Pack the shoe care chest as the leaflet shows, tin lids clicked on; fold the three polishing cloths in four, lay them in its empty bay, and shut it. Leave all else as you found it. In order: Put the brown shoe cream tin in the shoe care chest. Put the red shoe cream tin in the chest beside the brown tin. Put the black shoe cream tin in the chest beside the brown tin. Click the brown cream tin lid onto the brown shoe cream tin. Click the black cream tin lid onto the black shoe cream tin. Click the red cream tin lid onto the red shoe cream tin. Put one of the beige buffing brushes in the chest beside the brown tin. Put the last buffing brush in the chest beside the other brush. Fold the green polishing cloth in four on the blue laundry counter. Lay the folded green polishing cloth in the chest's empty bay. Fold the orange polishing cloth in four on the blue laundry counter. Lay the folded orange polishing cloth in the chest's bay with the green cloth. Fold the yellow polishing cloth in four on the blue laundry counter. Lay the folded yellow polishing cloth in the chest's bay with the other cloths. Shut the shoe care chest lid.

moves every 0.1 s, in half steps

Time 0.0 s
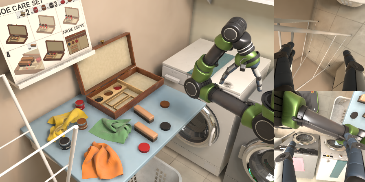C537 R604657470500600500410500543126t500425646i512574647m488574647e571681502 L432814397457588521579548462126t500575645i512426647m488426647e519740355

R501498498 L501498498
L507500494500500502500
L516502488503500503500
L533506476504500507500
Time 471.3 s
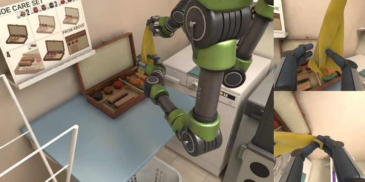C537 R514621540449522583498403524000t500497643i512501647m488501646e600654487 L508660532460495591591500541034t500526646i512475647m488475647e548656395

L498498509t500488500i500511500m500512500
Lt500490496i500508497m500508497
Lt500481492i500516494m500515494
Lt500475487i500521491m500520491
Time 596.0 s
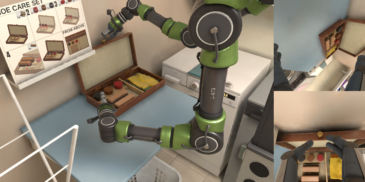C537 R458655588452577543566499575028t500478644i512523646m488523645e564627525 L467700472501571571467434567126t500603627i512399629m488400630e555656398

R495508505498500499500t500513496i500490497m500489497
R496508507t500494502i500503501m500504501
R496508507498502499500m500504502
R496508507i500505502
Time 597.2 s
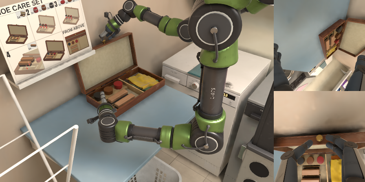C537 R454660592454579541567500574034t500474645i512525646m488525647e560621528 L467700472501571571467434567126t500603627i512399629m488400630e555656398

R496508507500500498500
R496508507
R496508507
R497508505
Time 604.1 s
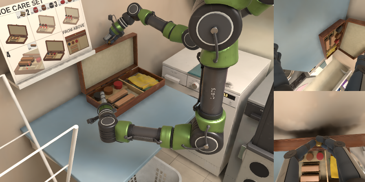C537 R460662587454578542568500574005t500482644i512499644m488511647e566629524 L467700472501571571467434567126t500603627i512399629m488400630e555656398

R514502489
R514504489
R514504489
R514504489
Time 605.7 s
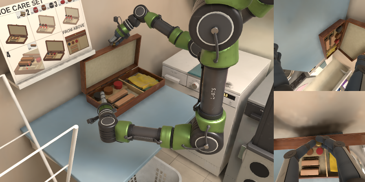C537 R467662580454578542568500574006t500482644i512499644m488511648e573637518 L467700472501571571467434567126t500603627i512399629m488400630e554656398

R514508489
R514508489
R514508489
R514508489
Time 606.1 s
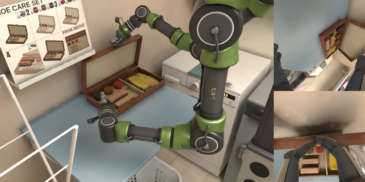C537 R469662578454578542568500574005t500482644i512499644m488511647e574638517 L467700472501571571467434567126t500603627i512399629m488400630e554656398

R514510489
R514510489
R512510491
R512510491
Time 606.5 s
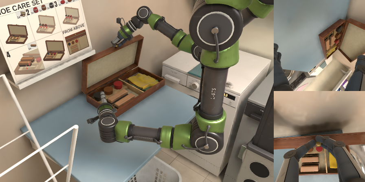C537 R471662576454578542568500574005t500482644i512499644m488511647e576640515 L467700472501571571467434567126t500603627i512399629m488400630e554656398

R512510491
R514510489
R514512489
R512512489
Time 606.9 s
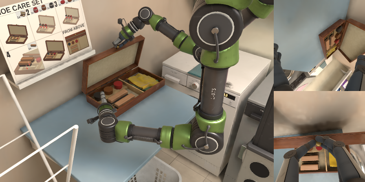C537 R473663575454578542568500574005t500482644i512498644m488510647e578641514 L467700472501571571467434567126t500603627i512399629m488400630e554656398

R512512491
R512512491
R512512491
R512512491
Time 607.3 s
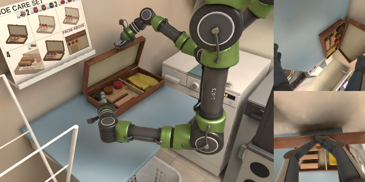C537 R475663573454578542568500574005t500482644i512498644m488510646e579643513 L467700472501571571467434567126t500603627i512399629m488400630e554656398

R512512491500500500500
R512514491
R512514491
R512514491
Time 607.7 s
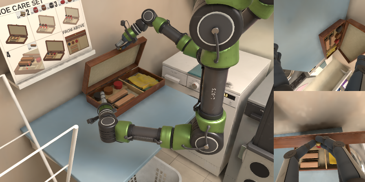C537 R477664571453577543567500574004t500482644i512498644m488510646e581644511 L467700472501571571467434567126t500603627i512399629m488400630e554656398

R510514491t500511496m500484492
R510514491t500507498i500506503m500488495
R510514491t500503499m500492497
R510514491500500500500
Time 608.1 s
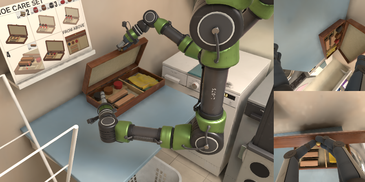C537 R479664570453577543568500574004t500482644i512498644m488509646e583645510 L467700472501571571467434567126t500603627i512399629m488400630e554656398

R511514493
R510516491
R512516491500500500500
R512516491
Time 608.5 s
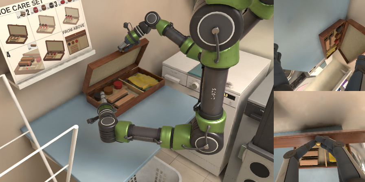C537 R480665568453577543568500574005t500481644i512498644m488510646e585647508 L467700472501571571467434567126t500603627i512399629m488400630e554656398

R510516491500500500500
R511516493500500500500
R511516493
R509516494500500500500
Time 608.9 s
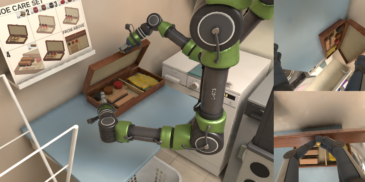C537 R482666566452576544567500574005t500481644i512498643m488509646e588648506 L468699471501571571467434567126t500603627i512399629m488400630e554656398

R509516494502500500500
R509516494
R510516491502500500500
R509516494500500502500
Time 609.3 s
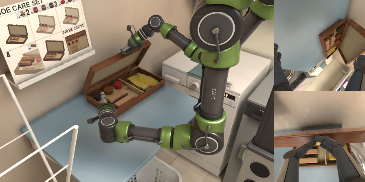C537 R484667565451575545567500574005t500481644i512498643m488509646e590649505 L468699471501571571467434567126t500603627i512399629m488400630e554656398

R509516494
hold
hold
hold
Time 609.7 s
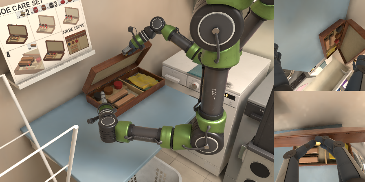C537 R485668564450574545567500574005t500481644i512498643m488509646e592650503 L468699471501571571467434567126t500603627i512399629m488400630e554656398

hold
R505514497
R512518491502500500500
R519524485502502501500
R521526483504502501500
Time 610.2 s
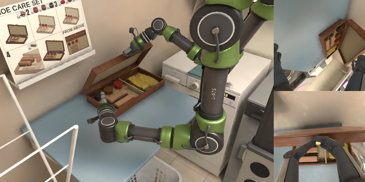C537 R487669562450574545567500574005t500481644i512498643m488509646e594651501 L467700472501571571467434567126t500603627i512399629m488400630e554656398

R521526483503500503500
R519526485505500503500
R517528486505500505500
R517528486505500505500
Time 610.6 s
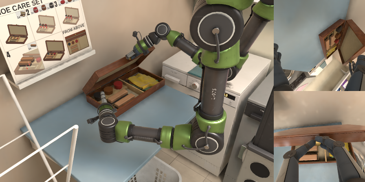C537 R490672559448571547568500574005t500481644i512498643m488509646e599653497 L468699471501571571467434567126t500603627i512399629m488400630e554656398

R519530485506500507500
R519530485506500509500
R517530486508500508500
R518530488508502508500
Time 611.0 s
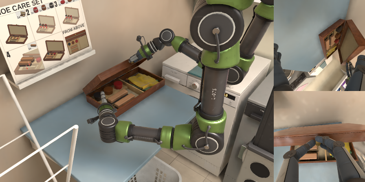C537 R494676556445567550567500574005t500481644i512498643m488509646e605655493 L468699471501571571467434567126t500603627i512399629m488400630e554656398

R516530488508502506500
R516530488508500506500
R516530490508500508500
R514530490508500508500
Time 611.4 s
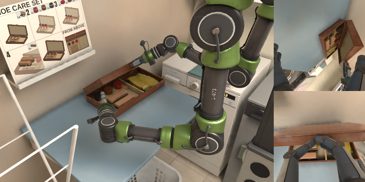C537 R497680553442562553567500574005t500481644i512498643m488509646e611656488 L468699471501571571467434567126t500603627i512399629m488400630e554656398

R514532490508500508500
R514532490508500508500
R514532490508500508500t500506499i500507504
R513530493506502509500t500507498m500491496
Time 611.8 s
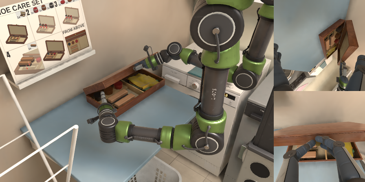C537 R499684550439557555567500574005t500481644i512498644m488509646e617656485 L468699471501571571467434567126t500603627i512399629m488400630e554656398

R507522496505502505500
R502514501t500508497m500489495
hold
Rt500510496i500506503m500488494
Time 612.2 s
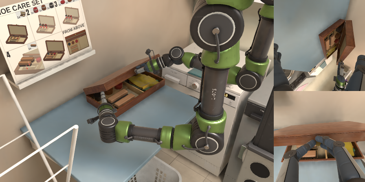C537 R501686549438554557567500574004t500482644i512498644m488509646e619656483 L468699471501571571467434567126t500603627i512399629m488400630e554656398

hold
hold
R503512503501500504500
R508520500504500507500
R513528495506502509500
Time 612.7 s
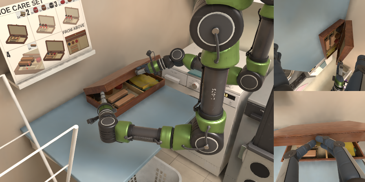C537 R501688548436552557567500574004t500483643i512499644m488510646e620656482 L467699471501571571467434567126t500603627i512399629m488400630e554656398

R513530495509502510500
R513532495509502510500
R511532495509500510500
R511532495508500508500
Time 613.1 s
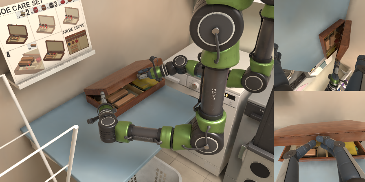C537 R504693546434546560567500574005t500483643i512500645m488510646e624656480 L467699471501571571467434567126t500603627i512399629m488400630e554656398

R512532497508502508500t500509498i500502502m500487495
R510530498508502508500
R510532498508502508500
R510532498508500508500
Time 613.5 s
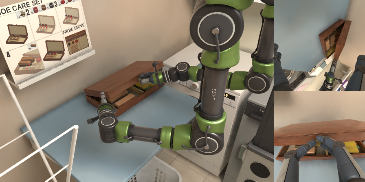C537 R506698544432540562567500574005t500482644i512500646m488509646e626656479 L468699471501571571467434567126t500603627i512399629m488400630e554656398

R508532498508502508500
R508532500509502510500
R506532501509502510500
R506534501508502508500
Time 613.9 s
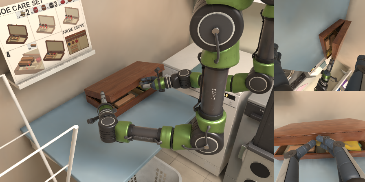C537 R507703543430533563567500574005t500482644i512500646m488509646e627656478 L467699471501571571467434567126t500603627i512399629m488400630e554656398

R507532503508502508500
R505532503506502507500
R505530503
R503530505503502503500
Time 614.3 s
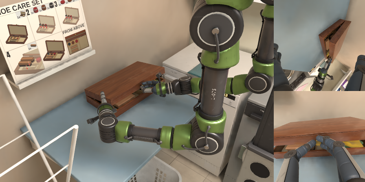C537 R509709541429529564567500574005t500482644i512500646m488509646e627656478 L467699471501571571467434567126t500603627i512399629m488400630e554656398

R503528505
R501520506
R500510508
hold
